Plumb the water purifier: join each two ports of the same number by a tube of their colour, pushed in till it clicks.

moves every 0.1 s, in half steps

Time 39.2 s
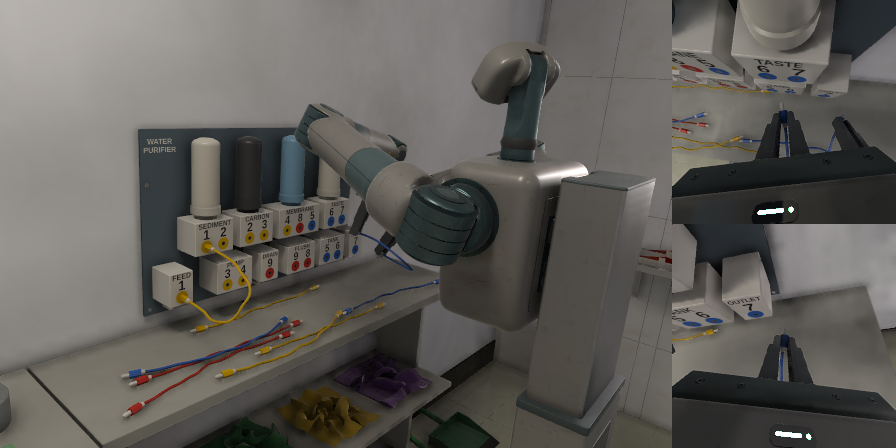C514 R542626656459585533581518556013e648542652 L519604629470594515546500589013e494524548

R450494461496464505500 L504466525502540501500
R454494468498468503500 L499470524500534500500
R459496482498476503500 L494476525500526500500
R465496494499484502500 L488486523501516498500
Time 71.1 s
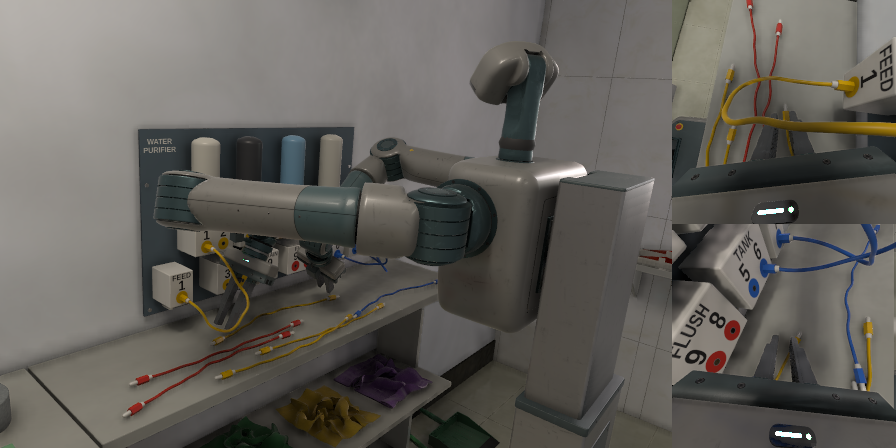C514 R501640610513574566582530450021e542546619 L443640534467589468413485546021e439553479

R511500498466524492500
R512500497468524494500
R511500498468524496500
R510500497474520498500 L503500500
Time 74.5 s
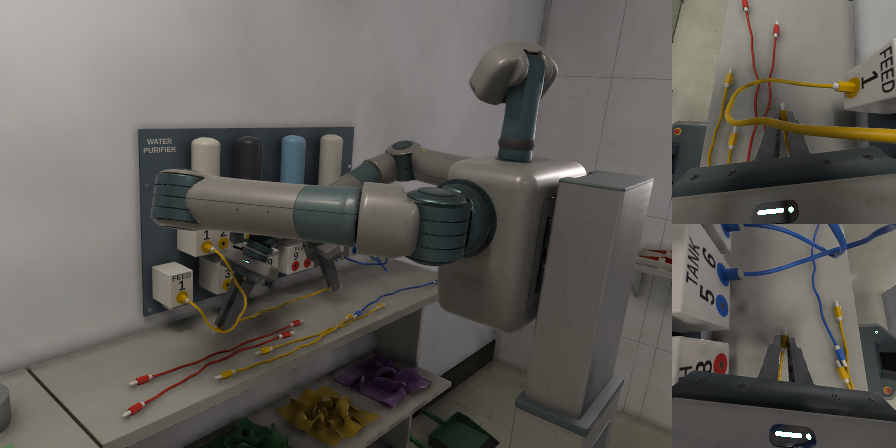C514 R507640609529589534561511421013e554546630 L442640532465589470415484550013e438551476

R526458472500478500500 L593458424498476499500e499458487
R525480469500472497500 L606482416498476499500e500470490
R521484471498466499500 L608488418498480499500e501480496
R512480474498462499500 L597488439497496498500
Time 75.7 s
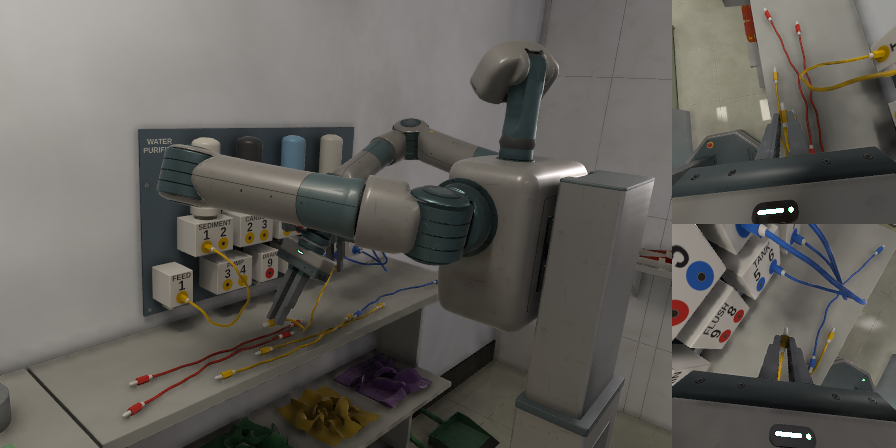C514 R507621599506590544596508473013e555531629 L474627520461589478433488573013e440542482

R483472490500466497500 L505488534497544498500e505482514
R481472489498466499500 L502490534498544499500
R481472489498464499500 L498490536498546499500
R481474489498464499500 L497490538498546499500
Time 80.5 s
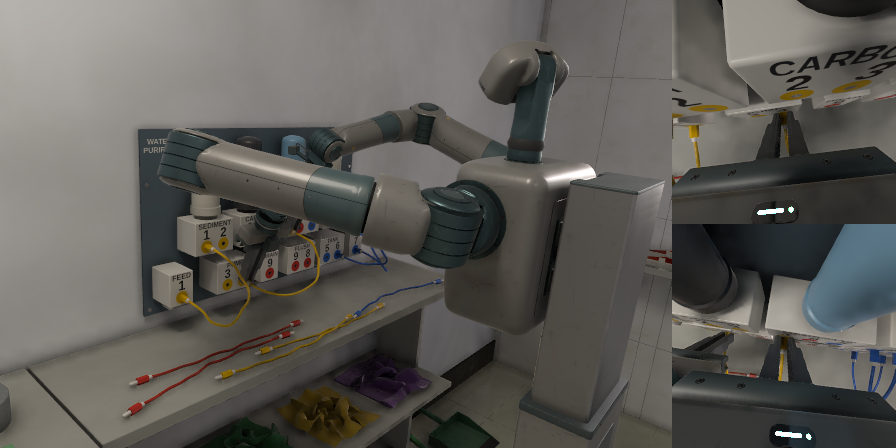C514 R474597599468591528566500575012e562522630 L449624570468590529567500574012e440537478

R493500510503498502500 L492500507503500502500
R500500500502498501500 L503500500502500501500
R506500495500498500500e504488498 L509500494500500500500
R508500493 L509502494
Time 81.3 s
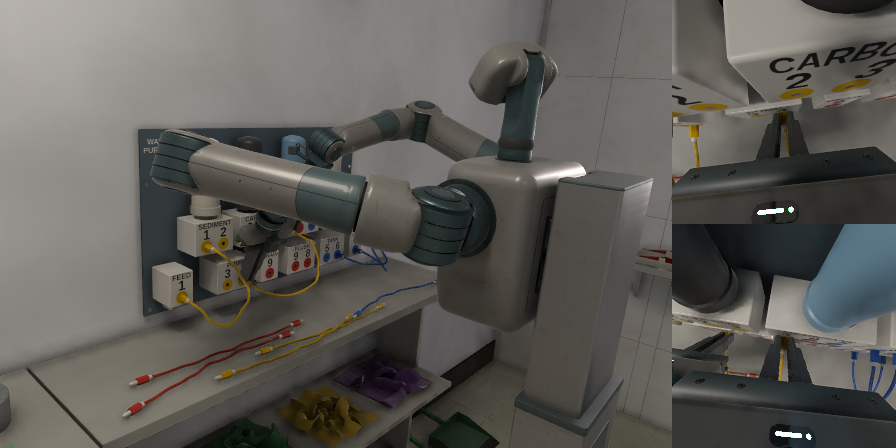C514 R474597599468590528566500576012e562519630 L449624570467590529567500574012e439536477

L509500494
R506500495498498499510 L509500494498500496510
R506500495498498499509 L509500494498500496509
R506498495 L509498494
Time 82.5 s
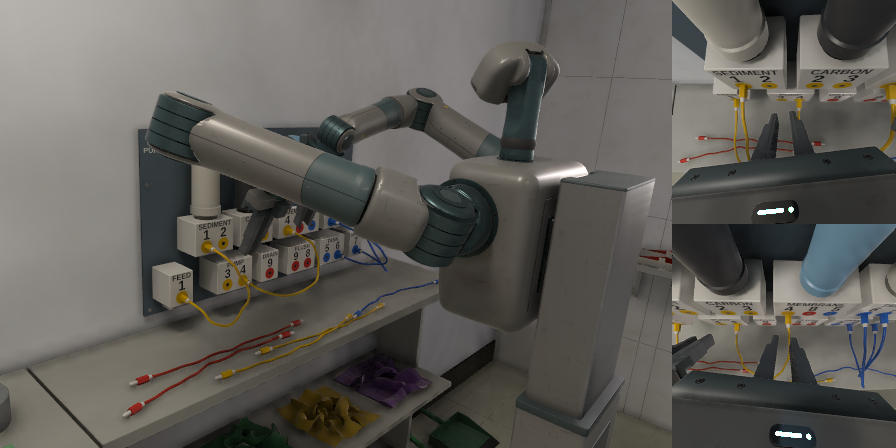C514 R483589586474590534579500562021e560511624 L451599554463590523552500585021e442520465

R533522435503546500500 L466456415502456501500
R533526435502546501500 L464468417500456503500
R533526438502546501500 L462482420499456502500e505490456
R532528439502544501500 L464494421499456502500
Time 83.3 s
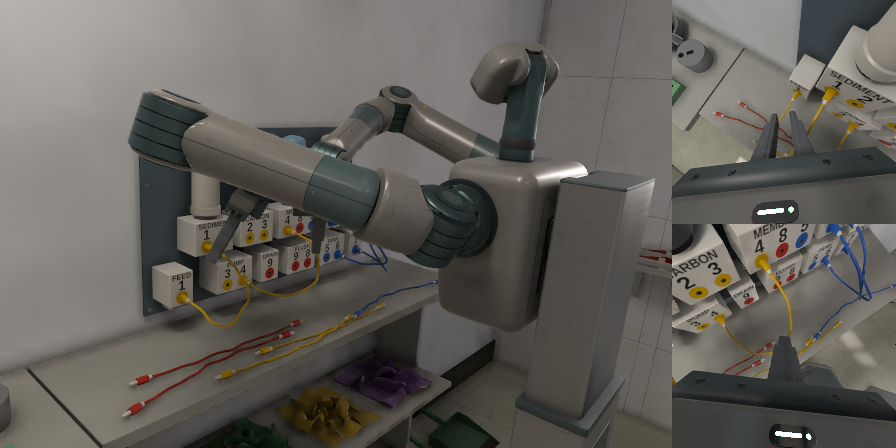C514 R494600564496589546600499510000e540511602 L437597525454589501500499600021e442520447

R528546449502544501500 L459542428499456502500
R527552453502544501500 L459548428499456502500
R525558456503546500500 L458554429499456504500e495534474
R524564458503546500500 L457560426498456503500e495536476
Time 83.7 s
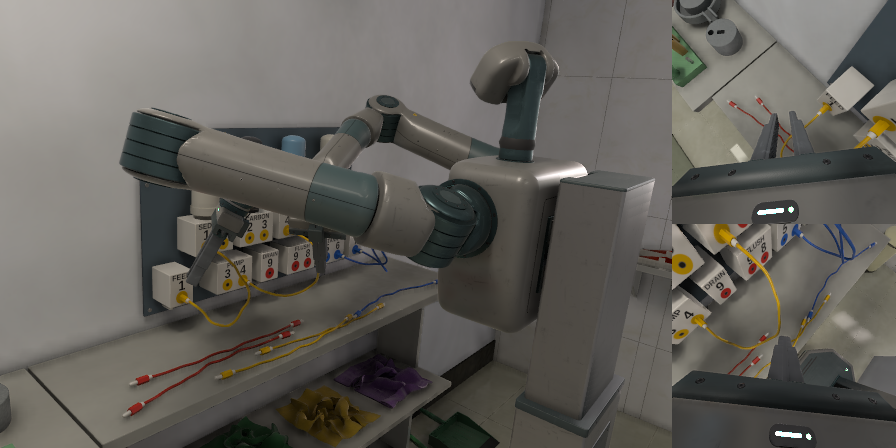C514 R498610555509588546598500482000e532517594 L429606512454588487473500596021e441526441

R521570461503546500500 L458564429498458503500e495538476
R519576467503544500500 L458568429499458502500e495542476
R517582470502544501500 L459574430500456503500
R513590475500544500500 L458576432499456504500
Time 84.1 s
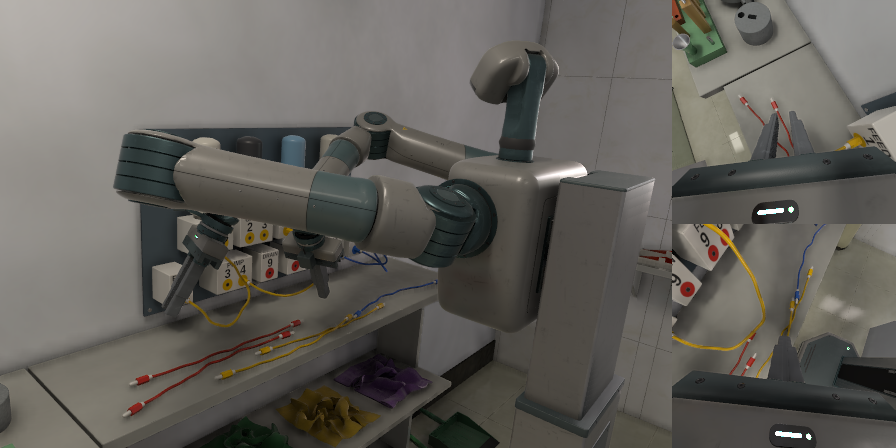C514 R501624549522587544589500455000e526528587 L420619499459588475448500586021e440533436

R506596485501544498500 L458580432498456503500
R492596497501544498500 L460582436498460503500
R464576526502534501500 L468576449499468502500
R439550552502524501500 L479564465499478502500
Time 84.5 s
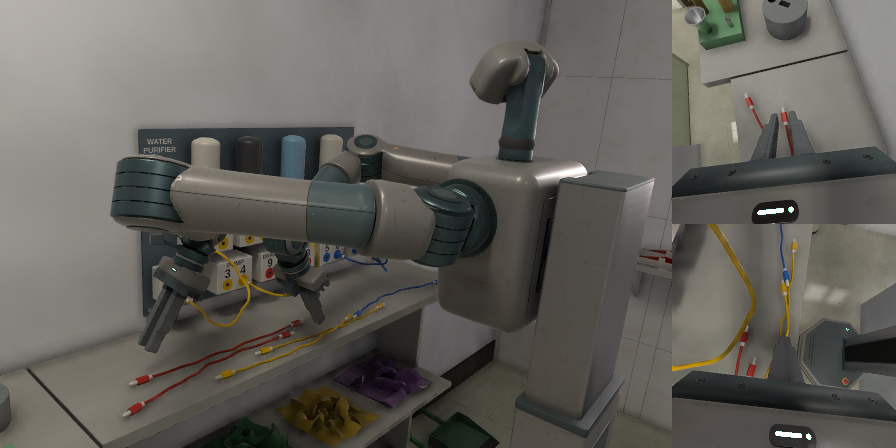C514 R497640550533586538576500435000e522542584 L413634489465587465430501571021e440541434

R428522568 L490546483
R433506565499504502521 L499532494e497512508
R447498553 L503518500502498501500
R462496539 L503510500
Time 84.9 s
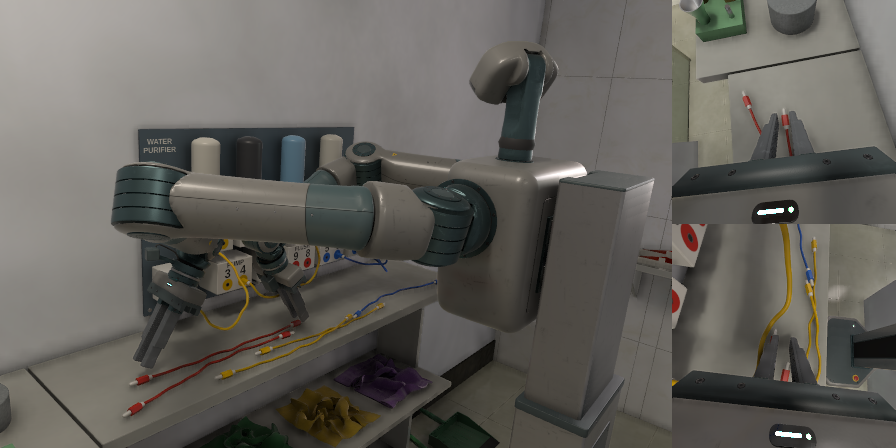C514 R486642561535587536573499432021e522547585 L413640487465586464427500569021e439544435

R479496522
R490496510
hold
hold
L503498500
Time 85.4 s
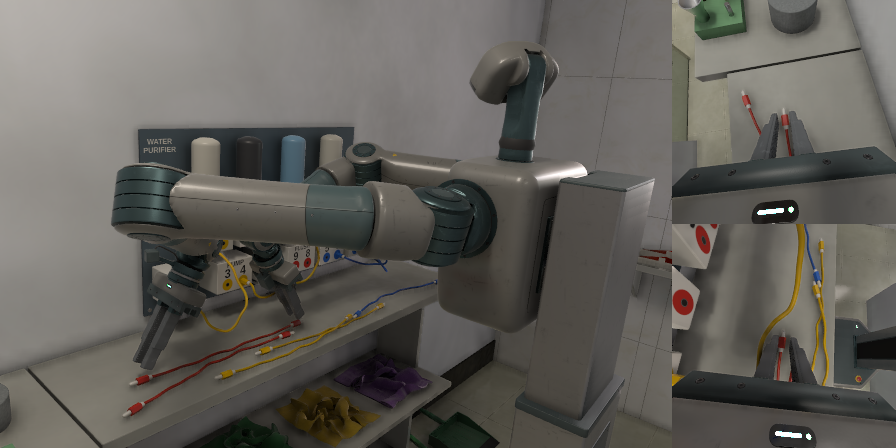C514 R483642563534587537574500432021e522547585 L412640487466587464427500569021e439544435

hold
hold
R502514501500502500500 L503518502
R503528502 L505536504500498500500
R503538502 L504546505
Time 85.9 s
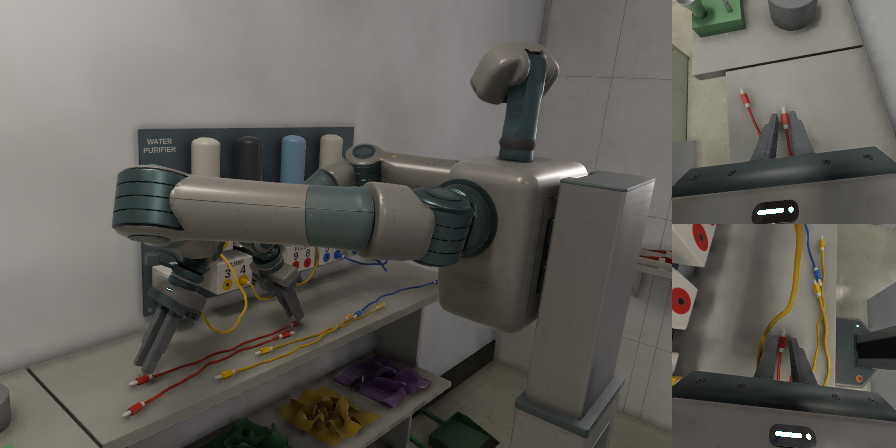C514 R483644563534587536573500432021e522549585 L413643487466587464427500568021e439546436

R502534501 L502540504
R503522500 L503524502
hold
hold
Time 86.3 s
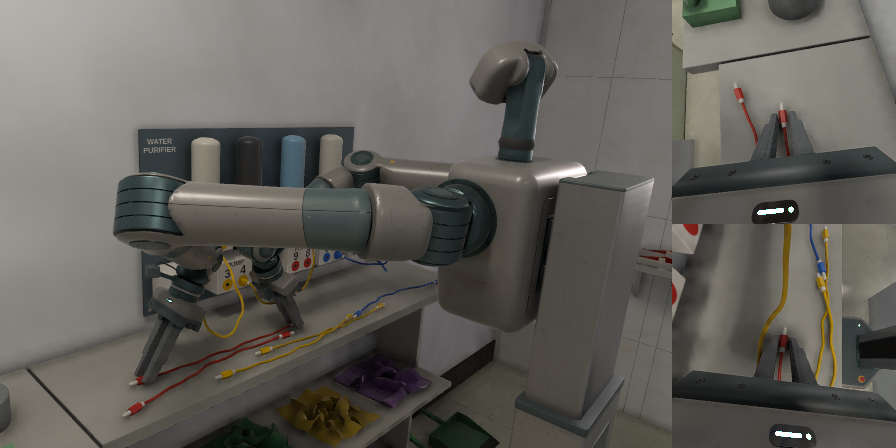C514 R483649563534587536573500432021e522552585 L413649488466587463427500568021e438549438

R503500500500500500479 L503500500500500500479
hold
hold
hold
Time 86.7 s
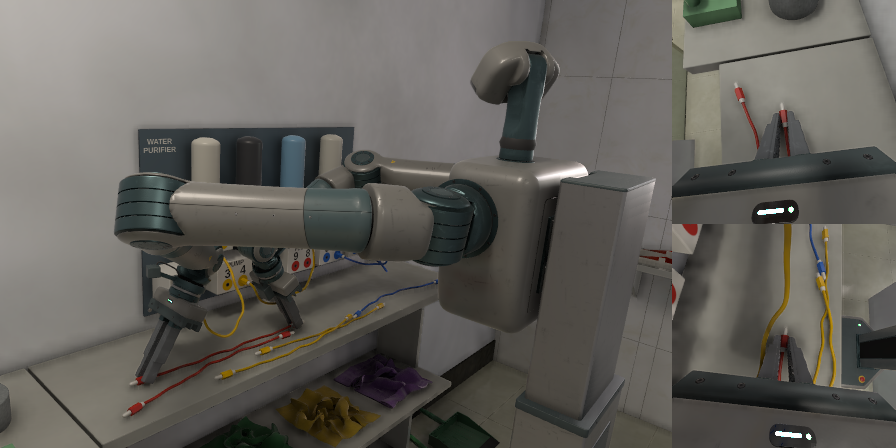C514 R484649563534587536573500432013e522552584 L413649488466586463427500568013e438549439

hold
hold
R504478498 L504478498
R508456496 L508452493
R521426485 L519420484e509462467
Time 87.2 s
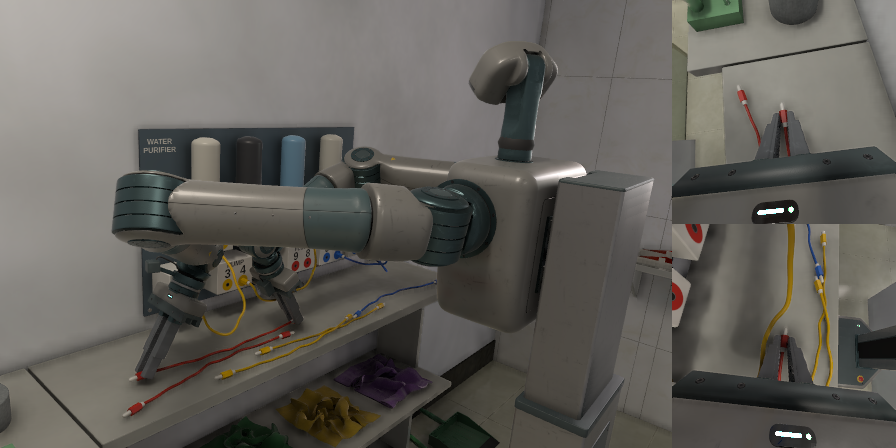C514 R484644563534587536573500432013e522550585 L413644487466587464427500568013e439547437

R537412470e505436504 L537406470
R562424449 L562420449
R582444436501498498500 L582442439500502500500
R584452450503488500500 L587442459500512503500
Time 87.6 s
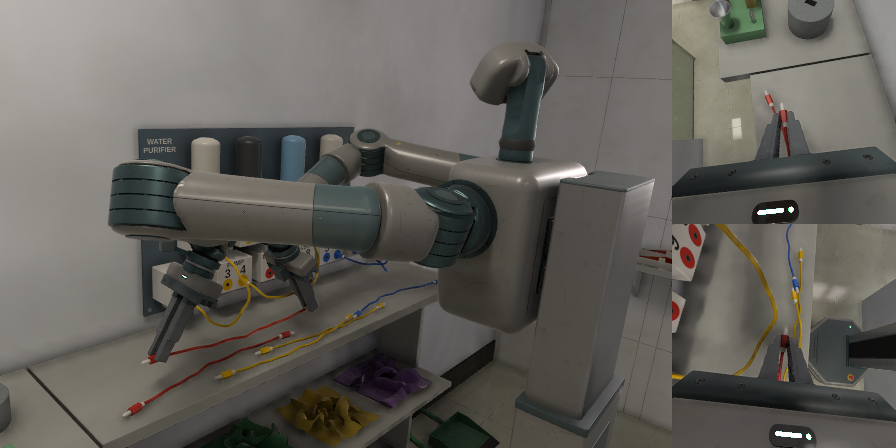C514 R494632554533587537574501433013e524539587 L424631479465587465428499569013e442542425

R574446477502478501500 L578424498502522504500
R553434512503470502500 L565406540504530505500
R538430536502466504500 L550400567505532504500e499450529
R524430548504464505500 L543400584506534505500e497440545
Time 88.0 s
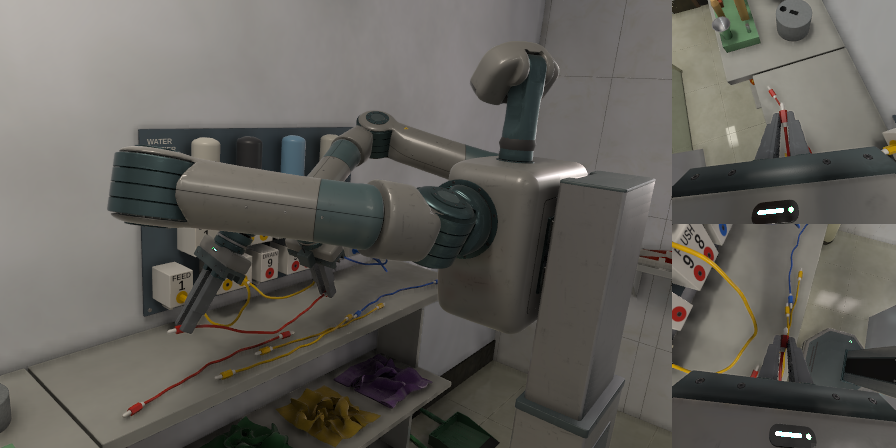C514 R503623555525587543584504445013e527528590 L434618484458586473439495579013e443536423

R518436550504464505500 L543404591506536505500
R513442549504464505500 L549412595509536504500
R511450550504462505500 L554420599509538504500
R508456550502462507500 L561428602509538504500e500446572
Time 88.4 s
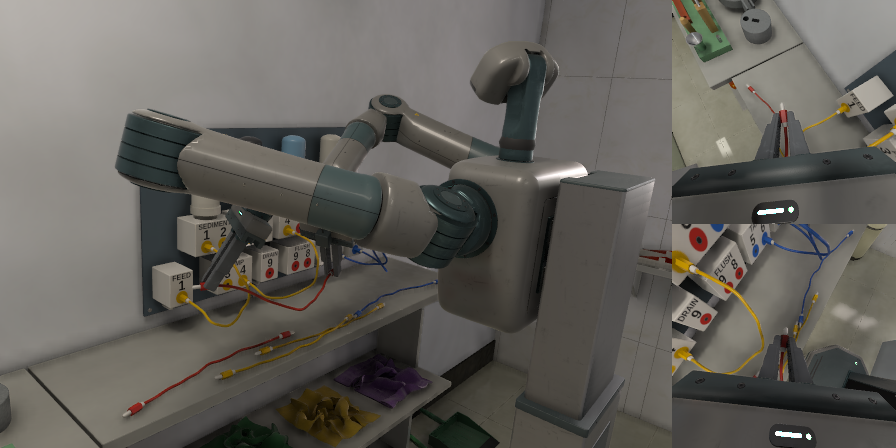C514 R505611565509586550595508469013e535517598 L443600503450586489461489591013e443526433

R505462551502462507500 L565436607509538504500e500444574
R502468551501462508500 L567442611510538503500e504448580
R501474553501460508500 L569450612512538501500e506456579
R498482553501460508500 L572460615512538501500e506464584
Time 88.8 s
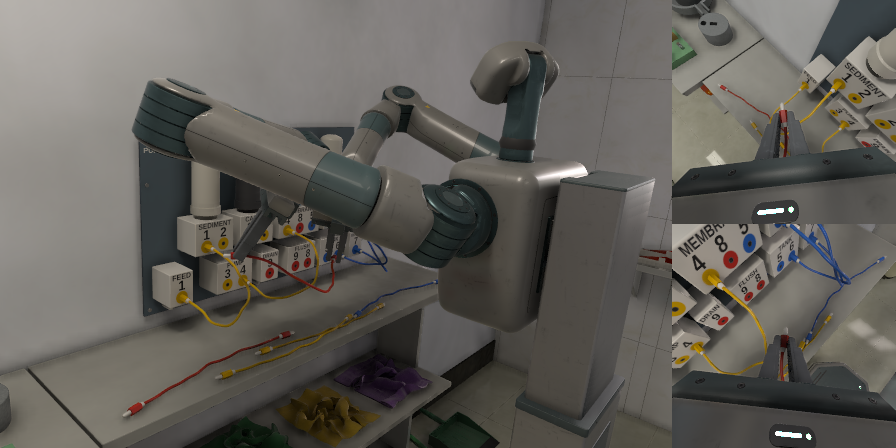C514 R505607573494586550599513489013e543511607 L452591520448585504481483597013e443516448

R494490552501460508500 L574468616512540501500e509472586
R491496553501462508500 L574474619510540500500e509478589
R491502553498462509500 L574480622511540498500e510484584
R491508553498460509500 L573488623511540498500
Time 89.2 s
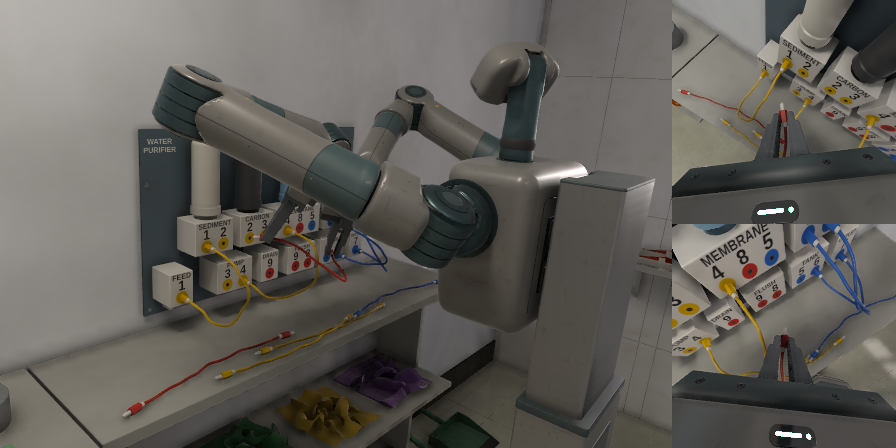C514 R503606582478585547598517514013e553510617 L465587541451584522505477597013e445510464

R491514553497458508500 L573496623511540498500
R489522552497458508500 L570504624512540497500
R488528553497458508500e575532570 L567508626512542497500e506524574
R488536553497458508500 L562518625512542497500e504532570
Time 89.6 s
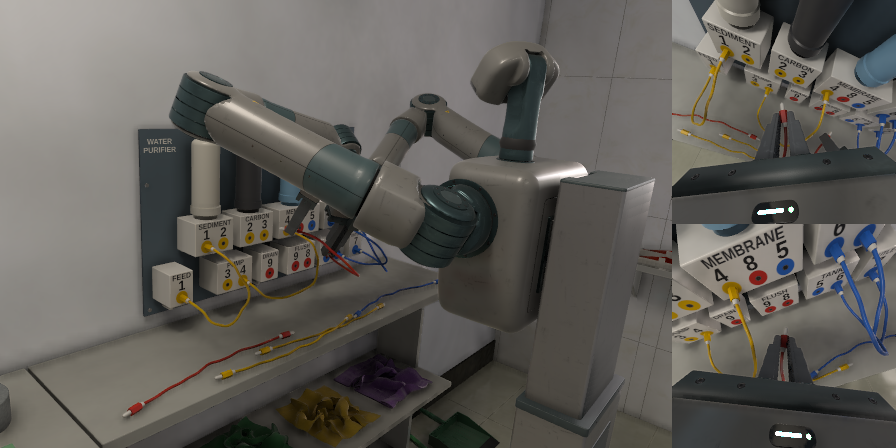C514 R501610592463585538590522538013e566514630 L477587564460583538528471592013e447512479

R489542552496458509500 L557524626512542497500e501540566
R489548552496458509500 L550532624512542494500e498556560
R489552552496458509500 L543536624512542494500e493558550
R486550549495462506500 L534536612510540493500
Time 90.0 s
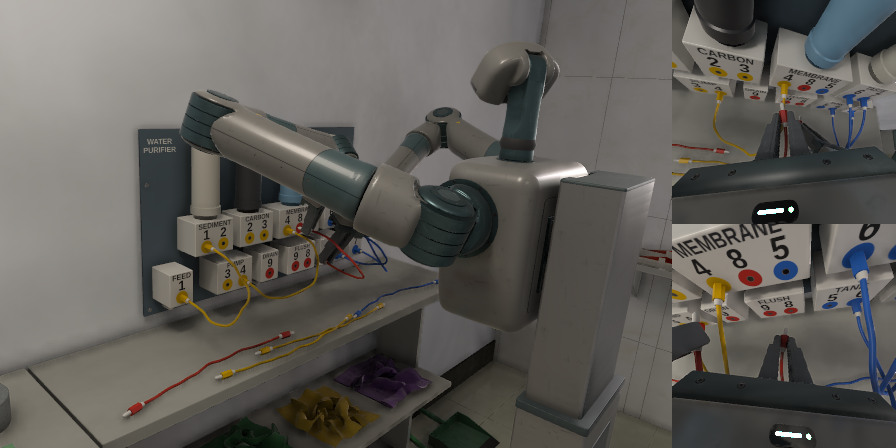C514 R498619603449583523574528561013e581523642 L487593589476581554551464578013e447519491

R487544545496466505500 L523532597509534494500
R483530537498476503500 L508522573508524496500
R481518529498486503500 L495514551
R485506517499494502500 L491506526503506500500
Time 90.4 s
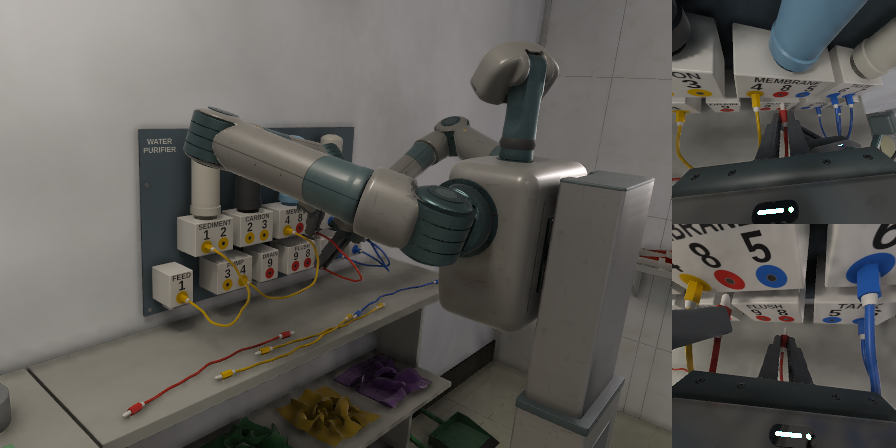C514 R495625610445583514564531570013e590529647 L488598603486579559561460569013e447527496

L493500510
hold
hold
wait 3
R498498496 L501500496
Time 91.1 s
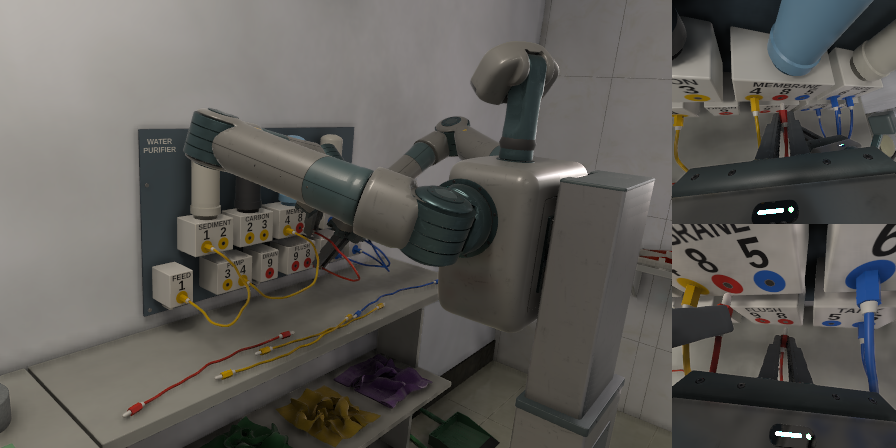C514 R494625610445583513564531571013e590529647 L487598603486579559561460568013e447527497

hold
hold
hold
hold
R497500500502496501500 L496496502
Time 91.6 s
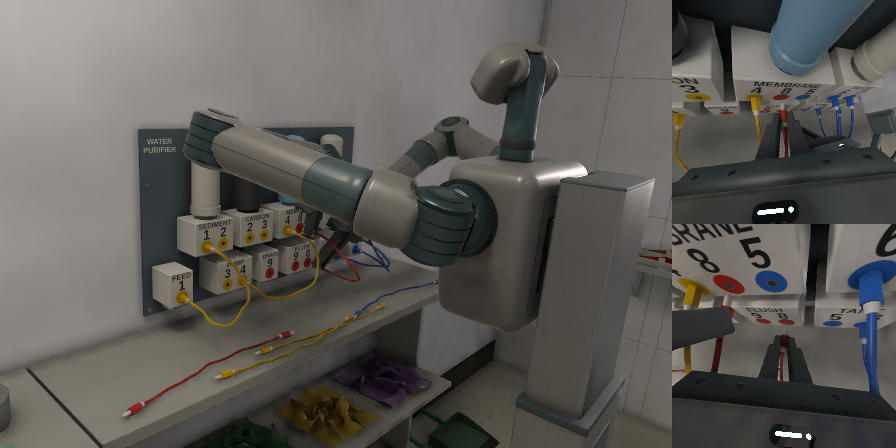C514 R494625610445583513564531571013e589529647 L487598603486579559561460568013e447528497

R494500505500494503500 L491494506502500501500
R490500507500494503500 L488494509
R487498511 L488496509
R487498511 L487498511502500501500
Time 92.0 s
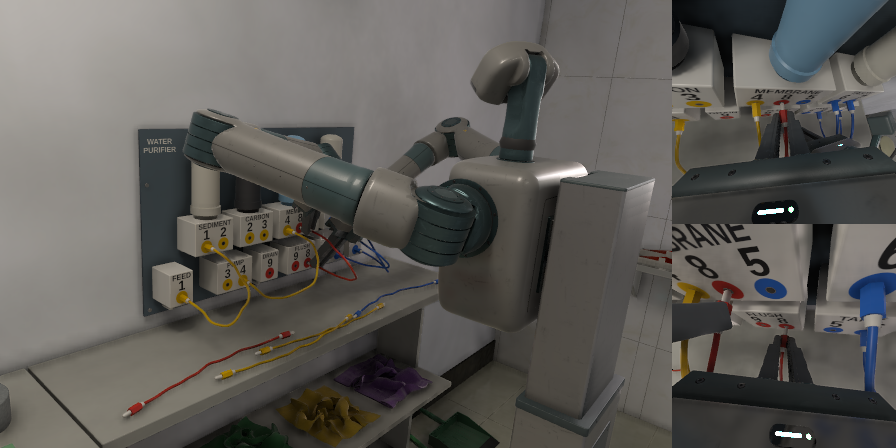C514 R492625612444582512561531573013e590530648 L485597605485579560561460568013e447528497

R486498512502500501500 L486500512
R486498512 L485498511
R484498515 L482498514503500502500
R484500515 L482498514
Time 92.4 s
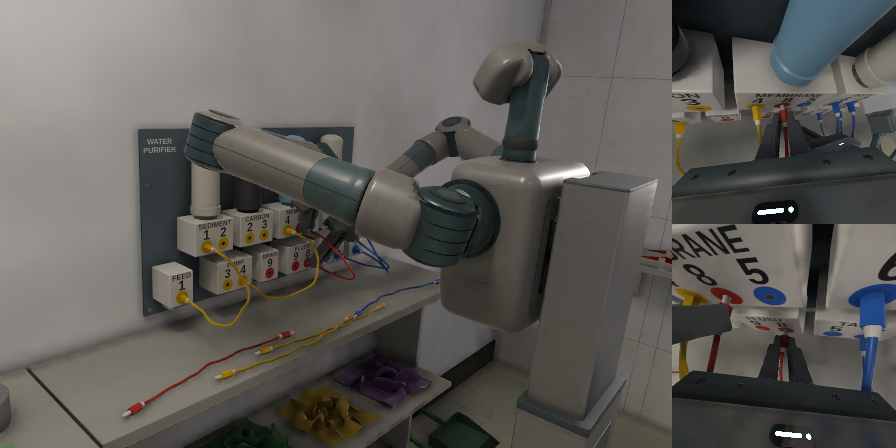C514 R491625613444582512561531573013e589530647 L484597605486579559562460568013e447528497

hold
L486498512
R492500507503500502500
hold
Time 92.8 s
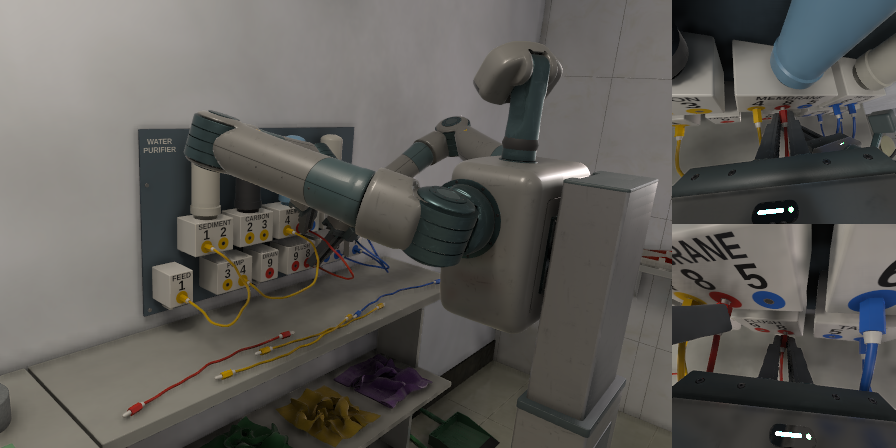C514 R490625613444582513561531573013e589530647 L484597606486579560562460568013e447529497

hold
R483500517e491498496 L478498516
R474500525503502502500e486500495 L468498524505496504500
R468500534505502504500e488502496 L459500529505496506500
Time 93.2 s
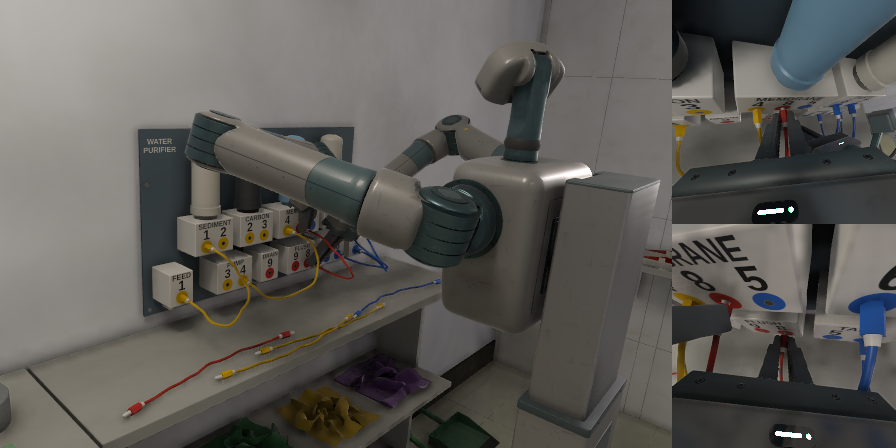C514 R490625614445582512561530573013e588529647 L483597606487579559562460568013e447529497

R463500540507502508500e490508497 L454500533508494509500
R462500542508502509500e493510500 L451500536
R459500542e494512501 L450500538
R466502537 L455500531507494508500
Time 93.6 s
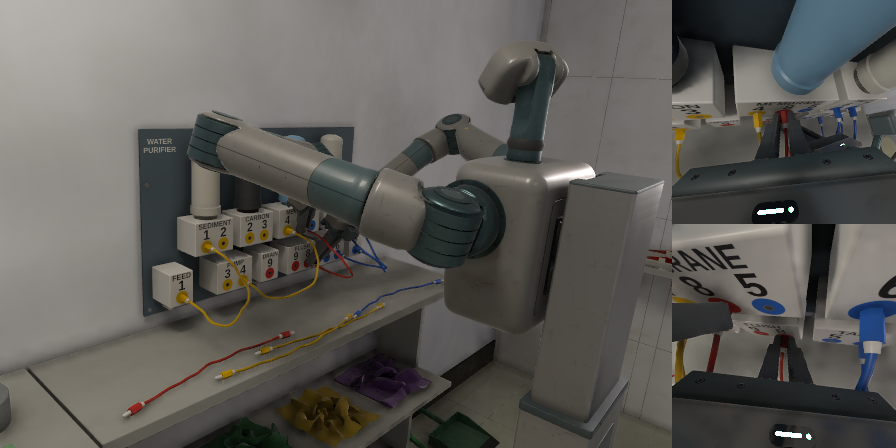C514 R489625615444582513561530573014e587529646 L482597607486579560562460568014e447530497

R467502535 L460500528
R478502523504502505500 L474500518505496506500
R490500510500502503500 L490498507503498502500
R497500500499500502500 L500498500
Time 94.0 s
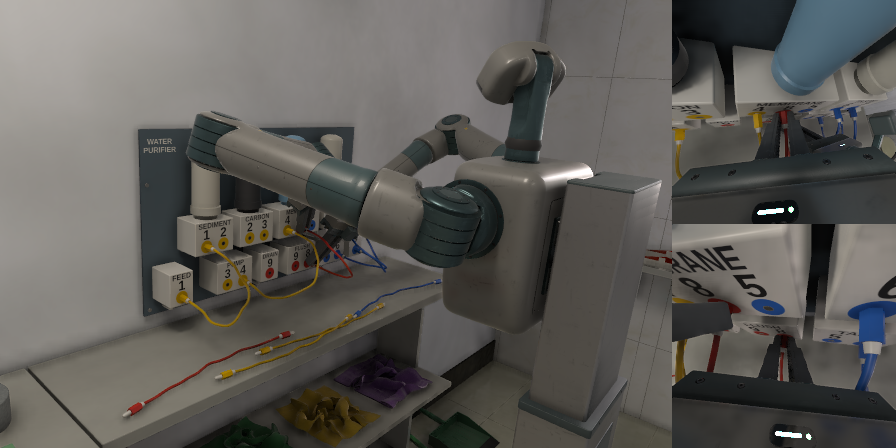C514 R489625615444582513561530573014e588529646 L482597607486579560562460568013e447529497

R505500494 L508498493503500500500
R505500494499500502500 L508498493501500498500e501494498
hold
hold
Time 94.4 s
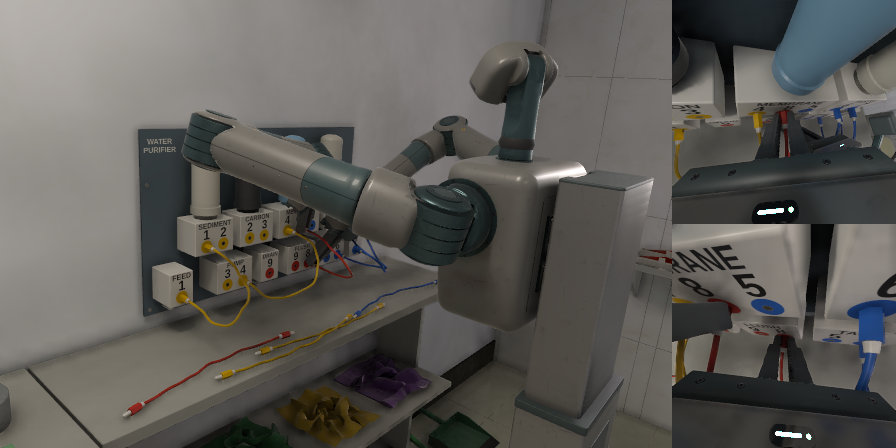C514 R489625615444582513561531573014e589529647 L482597607486579560562459567013e446528497

hold
R502500494498500499510 L505498496500500500510
R504498495498500499507 L505494494500500500507
R515480493 L506478482
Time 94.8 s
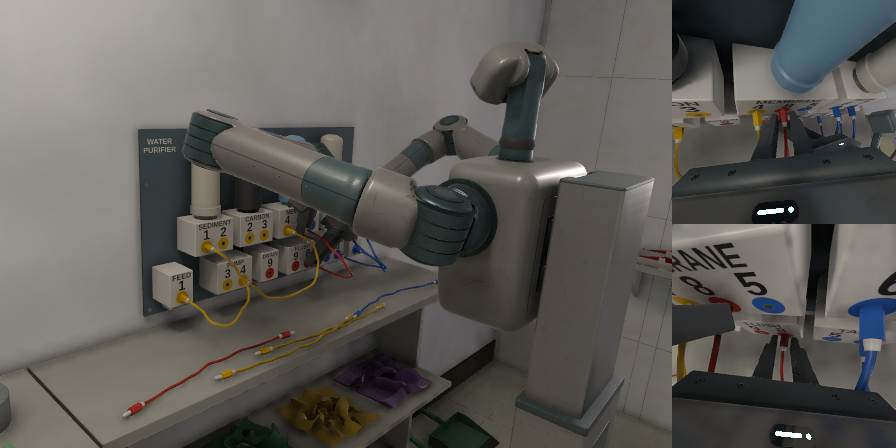C514 R489625614445582513562530573020e589528647 L483597607486579560562459567020e447528496

R529462491 L505460466500498500500
R546448482500506500500e530464500 L498448439499492502500
R559448474503514500500e521464495 L489444413496484502500
R563464465505524496500e495470489 L475456392494472505500
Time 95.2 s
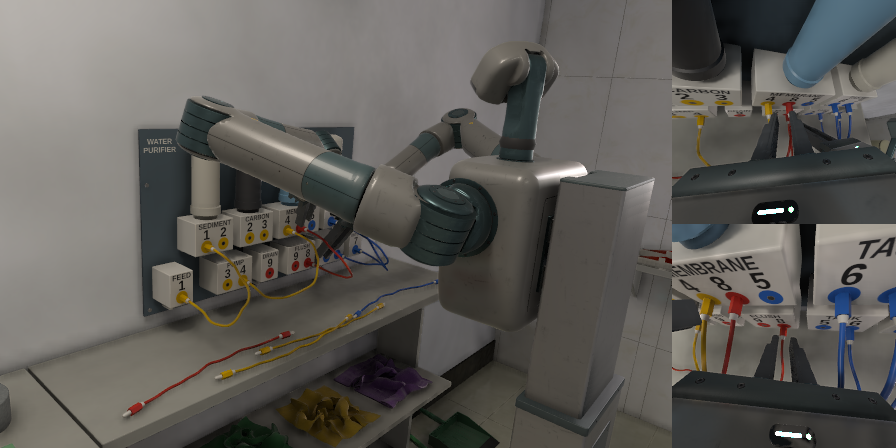C514 R498617611445582516565530569021e594523647 L482588596482579558558461572020e446522489

R562484459506532495500e469484485 L462474383491464506500
R559500457506538492500e444490479 L452488383488460506500
R558508458506538492500e432496475 L448494385488458506500
R557510460504538491500e427500471 L448496385486456505500
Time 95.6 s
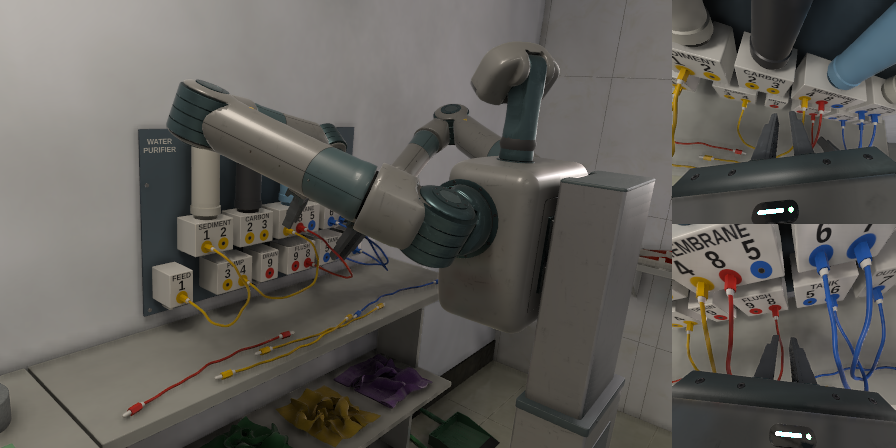C514 R508617604454584530580525554021e586520644 L474586575466581547540467585020e445516479

R558512458504538491500e422500468 L448498385486456505500
R556512457504538491500 L450500386486456505500
R554514457504538491479 L450504389488458503500
R548514458504538491500 L452510390486458502500e498492459
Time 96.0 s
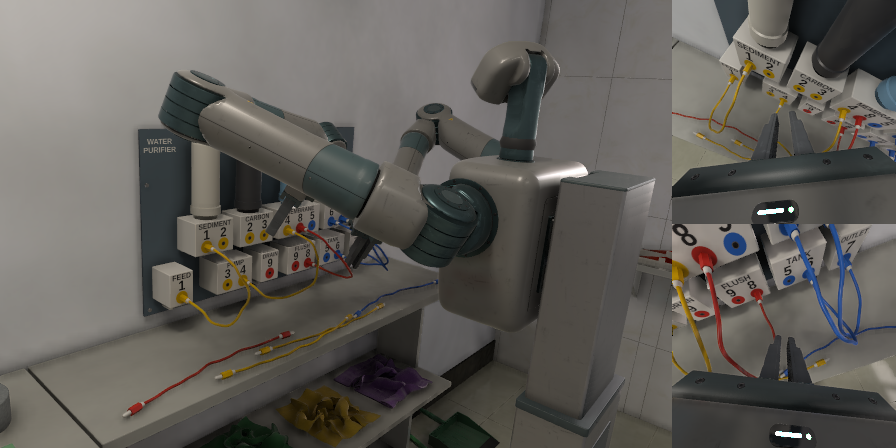C514 R518619597467585541592519534000e572521637 L465586556454583531517474595020e445512471

R546518457503538490500 L454516390484456501500e497496460
R544522458503538490500 L460524392484456501500e495504466
R539524457502538491500 L465532392487456501500e493512465
R532526456502538491500 L472542393487458501500e490522470
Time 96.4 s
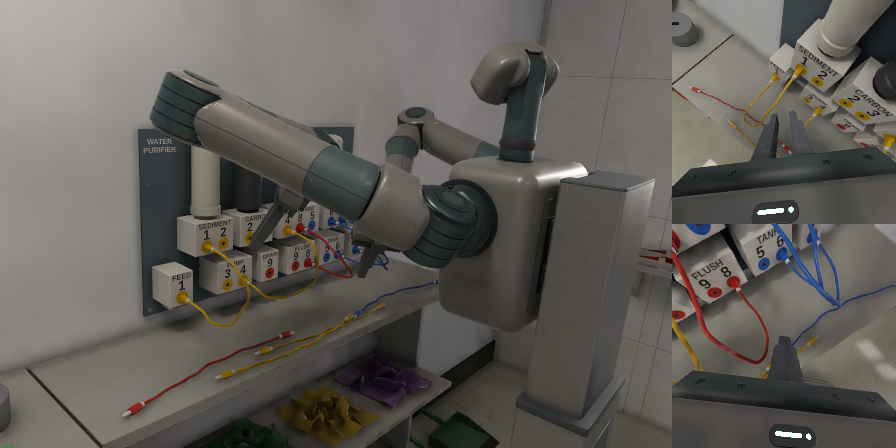C514 R525623589482586549598513512000e558524629 L458591536449585511491482598020e444512463

R528530456500538490500 L478552392487458498500e489528472
R522534454500538490500 L484562394487458498500e485536477
R516538455499538492500 L491572394488458496500e485546477
R510542455499536492500 L502584400488460496500e481554481
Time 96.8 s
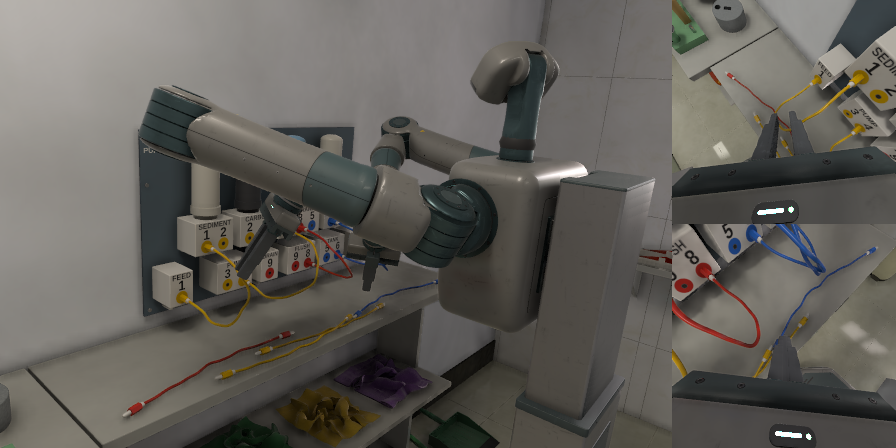C514 R528629581499586551599508488000e547531621 L454603517450586492466489593020e442518457

R502542460499534492500 L509590403488462496500e482560487
R497544460498532493500 L518596411491466496500e483566493
R489542465496528495500 L520598418491468496500e483570493
R484542468496526495500 L522602427492470494500e485572494
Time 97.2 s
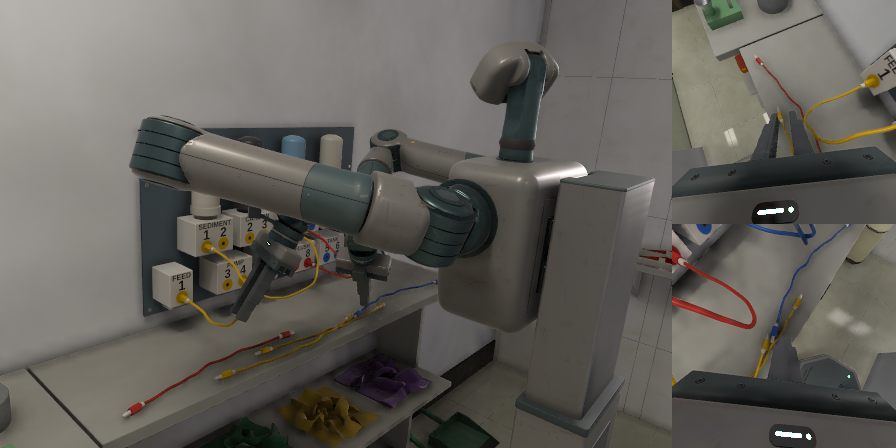C514 R527637575513586548595503469000e540540615 L457621501456587477447496585020e439529455

R478538476496524495500 L516602437492472494500
R468528496498520496500 L499594464495478496500
R461516513498514499521 L482580491497486498500
R462504524 L472556514
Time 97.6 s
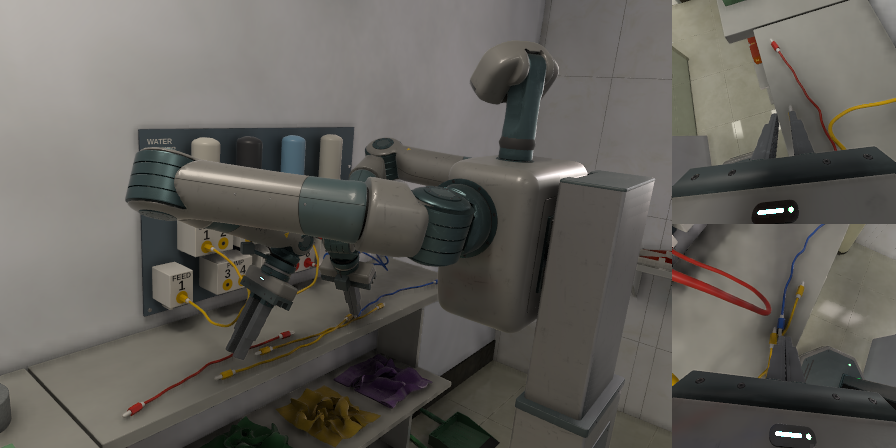C514 R521642574521587546591500458016e537545612 L456637496461587468436500577020e437542455

R469498525 L475534521
R483496517500500500500 L485516517
L494504508
R502498501
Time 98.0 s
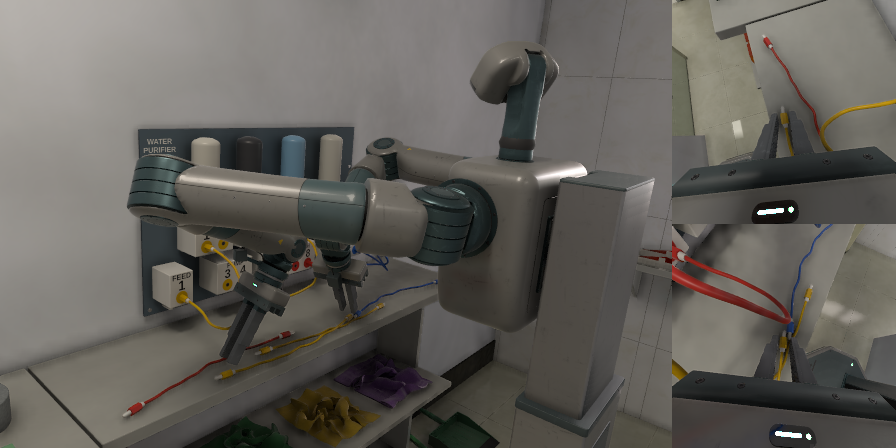C514 R517642577521587545591500458021e538545613 L453641498462587468436500577020e437544456

hold
hold
hold
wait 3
R504498501 L506498502
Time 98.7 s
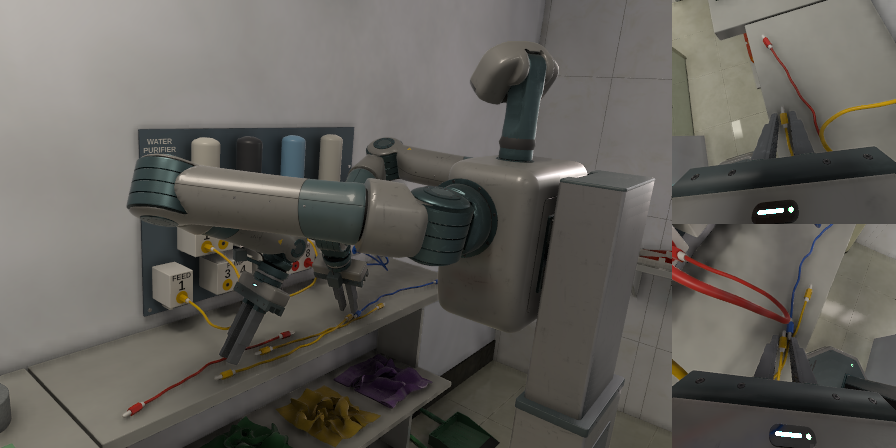C514 R517642577521587545591500458021e538545613 L453641498462587469437500577020e437544456

hold
hold
hold
hold
R510506507500502500504 L501502498499494502500
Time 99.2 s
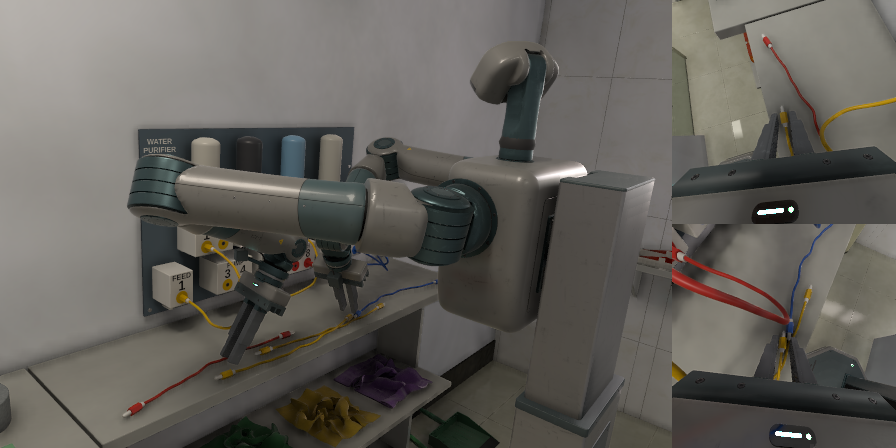C514 R518642577521587545591500458021e538545613 L453641498462587469436500577020e437544457

R515512513 L500508497499490502500
R515522513 L500516497
R508524509 L501520498500496500500
R500518503 L501516498
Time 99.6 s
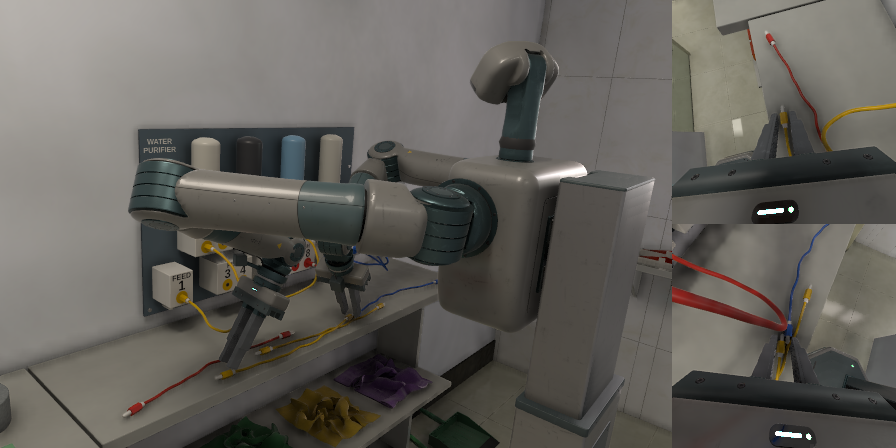C514 R519646579522587545590500457025e539548615 L453644498463586466433500574020e437546457

R496508502500498500500 L503510500
R488500503499492502500 L503504500
R481498509499486502500 L504504501
R473498510502480501500 L503504500
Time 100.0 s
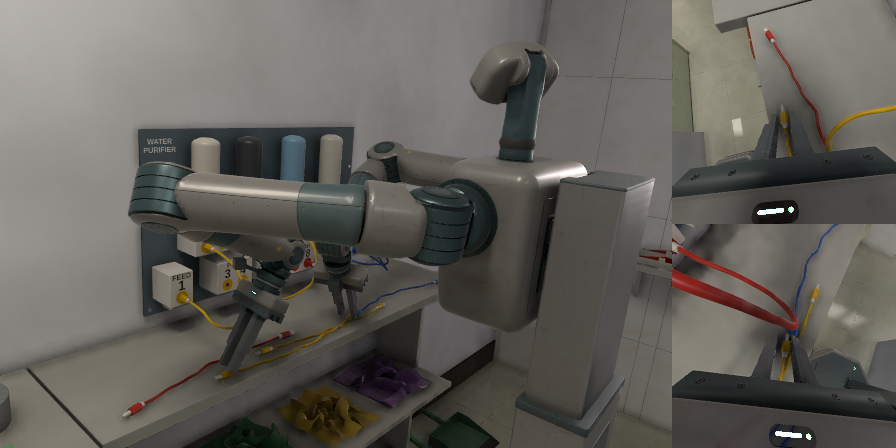C514 R516646580519587546593500462025e539548615 L453645498463587466433500574020e436548458

R470500510500478500500 L503506500
R475502507500482500500 L503508500
R483506503 L503510500
R494510498 L503512502e500506510
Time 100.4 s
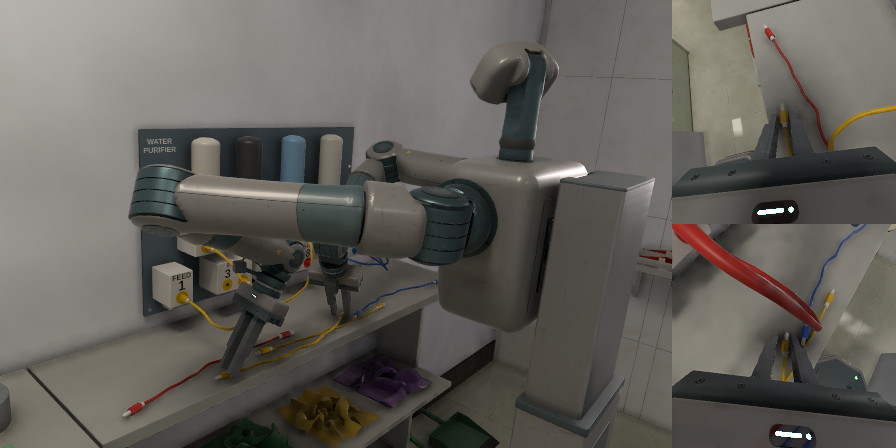C514 R512647581515587548596499471025e538548614 L453647498463587466433500574020e436549458

R498512496 L503512502e500506510
R501508496 L503508502e500504507
Le499502502
hold
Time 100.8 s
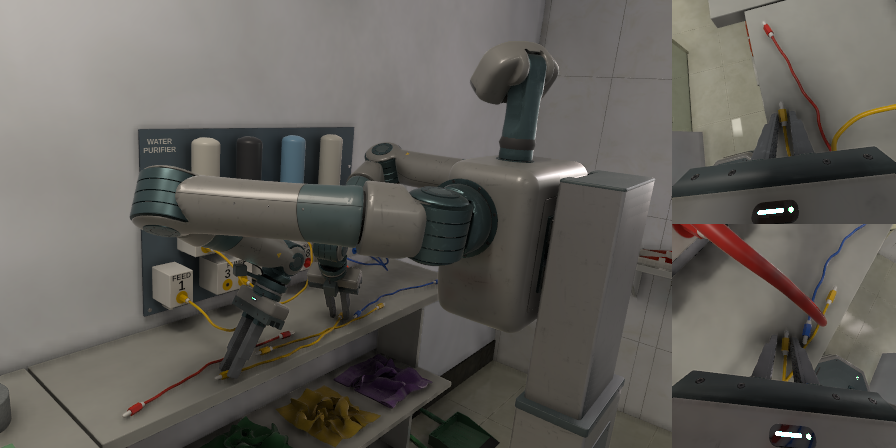C514 R512649580515587548596500471025e537549613 L453649498463587467433500574020e436549459

hold
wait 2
R502500497500496500500
R502500494500492500500
R500500493500492500500 L501498498
